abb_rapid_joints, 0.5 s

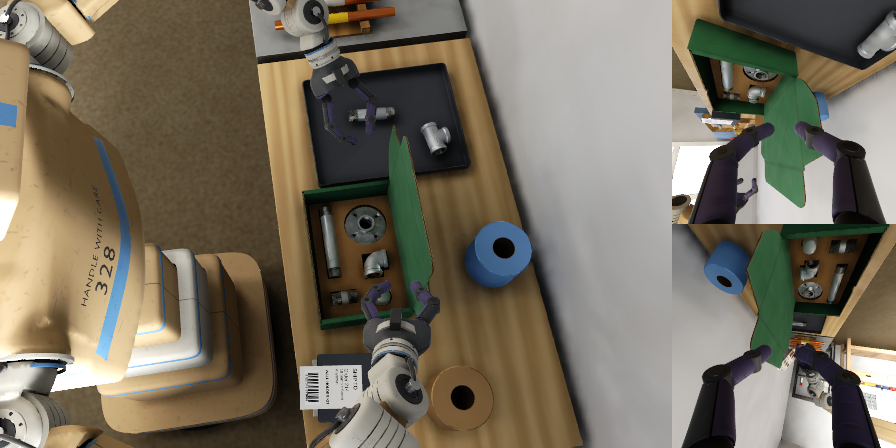R joints 86 37 -62 77 -70 16 -40, 532 -143 305, 26 72 -64, -97 20 -17, 28, tips 0 -23 146, 0 22 146. L joints 100 47 -118 89 -20 21 -12, 530 190 194, 34 -69 -64, 91 42 2, 23, tips 0 21 145, 0 -19 146. Torso joints 526. Base. Camera 393 -334 1181, 6 33 -94, 99 -15 1
T_ROB_R: MoveAbsJ [86.2,37.3,-61.5,76.8,-70.4,15.6,-40.0], vmax, fine, tool0;
T_ROB_R: g_MoveTo 27.7;
T_ROB_R: Set_thumb [0.0,-22.5,146.2];
T_ROB_R: Set_index [0.0,21.8,146.4];
T_ROB_L: MoveAbsJ [99.7,47.3,-117.6,88.7,-19.7,21.3,-11.7], vmax, fine, tool0;
T_ROB_L: g_MoveTo 23.1;
T_ROB_L: Set_thumb [0.0,20.8,145.2];
T_ROB_L: Set_index [0.0,-18.9,145.8];
Set_torso [526.5];
Set_base [0.0,0.0,0.0];

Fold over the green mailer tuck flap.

T_ROB_R: MoveAbsJ [98.4,20.9,-79.4,44.9,-64.5,30.8,-62.5], vmax, fine, tool0;
T_ROB_R: g_MoveTo 27.8;
T_ROB_R: Set_thumb [0.0,-22.1,146.1];
T_ROB_R: Set_index [0.0,22.4,146.3];
T_ROB_L: MoveAbsJ [91.1,39.8,-115.8,60.8,-7.7,43.2,-26.0], vmax, fine, tool0;
T_ROB_L: g_MoveTo 27.7;
T_ROB_L: Set_thumb [0.0,22.5,145.7];
T_ROB_L: Set_index [0.0,-21.9,146.5];
